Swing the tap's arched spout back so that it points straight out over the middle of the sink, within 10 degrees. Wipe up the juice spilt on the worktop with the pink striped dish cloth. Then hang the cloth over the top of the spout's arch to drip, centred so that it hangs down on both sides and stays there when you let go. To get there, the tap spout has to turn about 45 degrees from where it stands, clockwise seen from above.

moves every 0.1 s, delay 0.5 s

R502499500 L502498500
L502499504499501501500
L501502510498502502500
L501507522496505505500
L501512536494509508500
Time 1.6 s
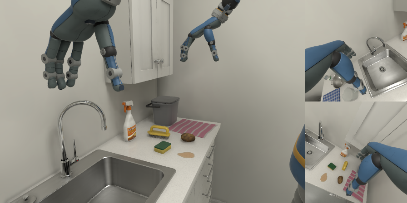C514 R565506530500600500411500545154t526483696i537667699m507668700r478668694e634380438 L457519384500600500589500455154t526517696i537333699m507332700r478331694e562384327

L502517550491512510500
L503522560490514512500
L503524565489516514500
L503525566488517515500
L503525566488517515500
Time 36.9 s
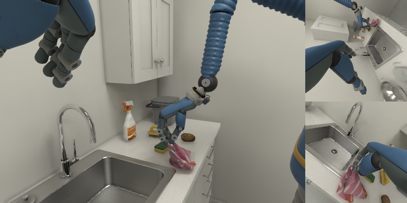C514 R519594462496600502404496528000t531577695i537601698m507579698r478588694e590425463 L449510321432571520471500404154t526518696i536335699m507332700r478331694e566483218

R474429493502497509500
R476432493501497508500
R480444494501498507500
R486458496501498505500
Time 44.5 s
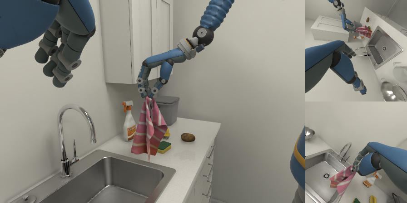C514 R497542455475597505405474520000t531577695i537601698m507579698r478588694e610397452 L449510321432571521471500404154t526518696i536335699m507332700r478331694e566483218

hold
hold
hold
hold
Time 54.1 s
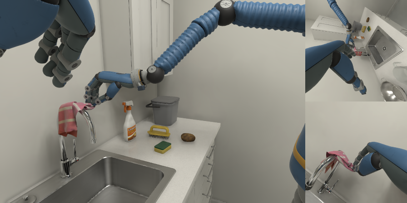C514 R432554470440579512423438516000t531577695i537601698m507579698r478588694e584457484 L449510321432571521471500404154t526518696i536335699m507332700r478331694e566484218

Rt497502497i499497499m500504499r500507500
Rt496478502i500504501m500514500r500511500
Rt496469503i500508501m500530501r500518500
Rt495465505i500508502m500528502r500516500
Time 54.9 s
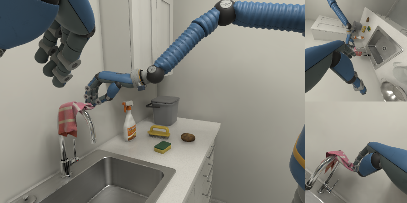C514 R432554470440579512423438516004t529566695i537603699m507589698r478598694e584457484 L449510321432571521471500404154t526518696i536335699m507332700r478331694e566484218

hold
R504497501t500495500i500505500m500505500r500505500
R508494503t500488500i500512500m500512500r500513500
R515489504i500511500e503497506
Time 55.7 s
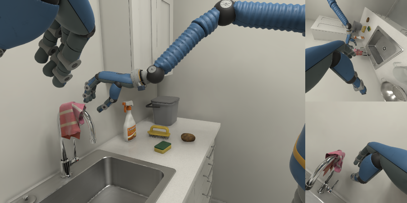C514 R432554470440579513423438516052t526536698i537614700m507614699r478614694e584456484 L449510321432571521471500404154t526518696i536335699m507332700r478331694e566484218

R552474499
R560473494
R566472491e527458513
R570472488e528458511
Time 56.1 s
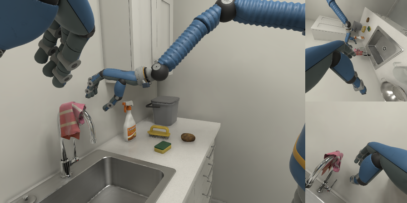C514 R439550472439578513424437516070t526527698i537623700m507622699r478624694e589448490 L449510321432571521471500404154t526518696i536335699m507332700r478331694e566484218

R571472487e529460510
R570473487e529461507
R567475487e528464505
R561477489e526468503
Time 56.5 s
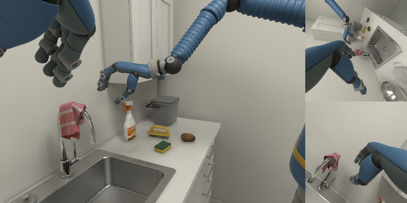C514 R458540471438577513424437516070t526527698i537623700m507623699r478624694e597435496 L449510321432571521471500404154t526518696i536335699m507332700r478331694e566484218

R548482491e521475501
R534487494e514483499
R520492497
hold
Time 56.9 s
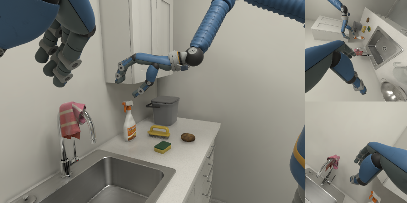C514 R477533468438577513424436516070t526527698i537623700m507623699r478624694e608422501 L449509321432571521471500404154t526518696i536335699m507332700r478331694e566483218

hold
hold
hold
hold
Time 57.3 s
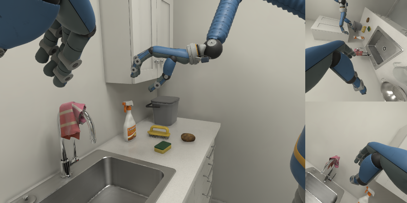C514 R492527465438578513424437516070t526527698i537623700m507623699r478624694e614415502 L449509321432571521471500404154t526518696i536335699m507332700r478331694e566483218

hold
hold
hold
hold
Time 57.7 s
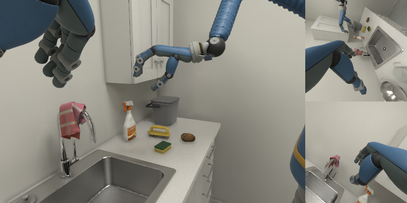C514 R493527465440579513423438516070t526527698i537623700m507623699r478624694e615414502 L449510321432571521471500404154t526518696i536335699m507332700r478331694e566483218

hold
hold
hold
hold
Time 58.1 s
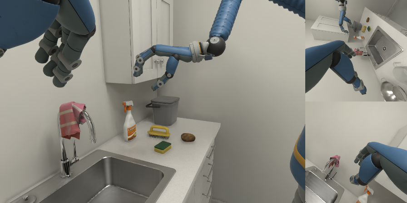C514 R493527465440579513423438516070t526527698i537623700m507623699r478624694e615414502 L449509321432571521471500404154t526518696i536335699m507332700r478331694e566483218

hold
hold
hold
hold
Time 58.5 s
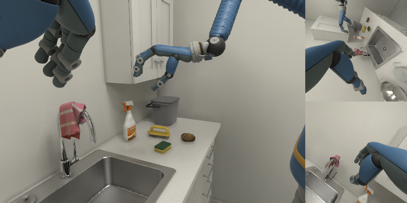C514 R493527465440579513423438516070t526527698i537623700m507623699r478624694e615414502 L449510321432571521471500404154t526518696i536335699m507332700r478331694e566483218

hold
hold
hold
hold
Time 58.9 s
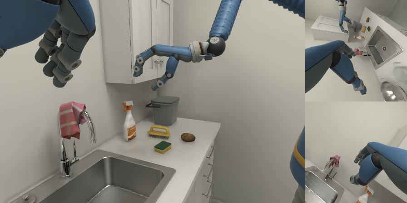C514 R493527465440579513423438516070t526527698i537623700m507623699r478624694e615414502 L449509321432571521471500404154t526518696i536335699m507332700r478331694e566483218

hold
hold
hold
hold
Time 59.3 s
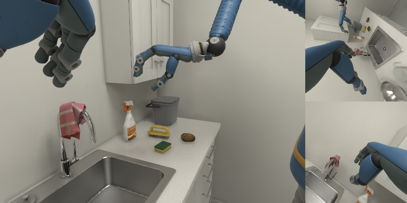C514 R493527465440579513423438516070t526527698i537623700m507623699r478624694e615414502 L449510321432571521471500404154t526518696i536335699m507332700r478331694e566483218

hold
hold
hold
hold
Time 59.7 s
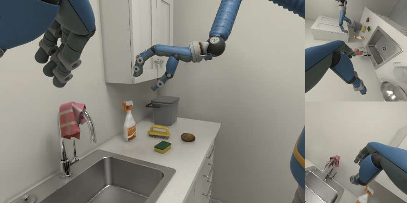C514 R493527465440579513423438516070t526527698i537623700m507623699r478624694e615414502 L449510321432571521471500404154t526518696i536335699m507332700r478331694e566483218

hold
hold
hold
hold
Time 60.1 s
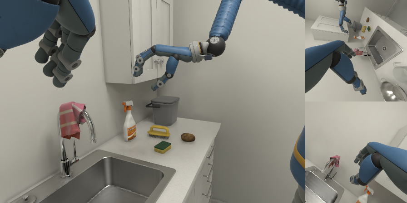C514 R493527465440579513423438516070t526527698i537623700m507623699r478624694e615414502 L449510321432571521471500404154t526518696i536335699m507332700r478331694e566483218

hold
hold
hold
hold
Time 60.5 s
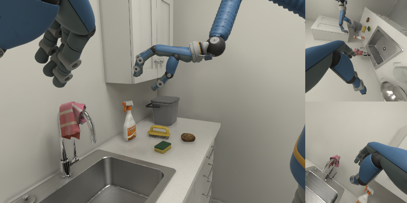C514 R493527465440579513423438516070t526527698i537623700m507623699r478624694e615414502 L449510321432571521471500404154t526518696i536335699m507332700r478331694e566483218

hold
hold
hold
hold
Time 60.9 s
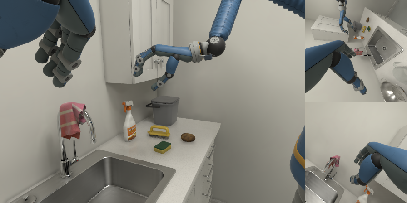C514 R493527465440579513423438516070t526527698i537623700m507623699r478624694e615414502 L449510321432571521471500404154t526518696i536335699m507332700r478331694e566483218

done
